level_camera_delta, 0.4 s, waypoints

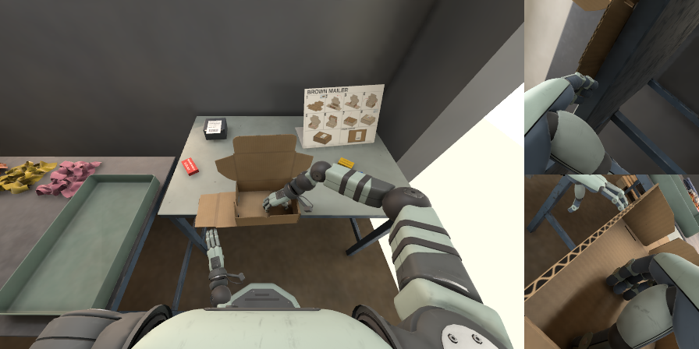R 58 671 339, -1 100 1, -100 -1 -10, 62, tips 14 0 105, 18 75 105, 4 74 105, -11 77 102. L -191 777 232, -24 61 75, 17 79 -59, 81, tips 12 31 89, 18 -110 90, 3 -110 91, -11 -111 88. Base. Head 0 52. Camera 1465, 0 79 62, 100 0 0

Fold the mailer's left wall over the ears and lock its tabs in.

R504516498498500499498t499503500i500501500m500502501r500500500 L494486538499504500500t500500500i500500501m501500501r500500500 B500500500
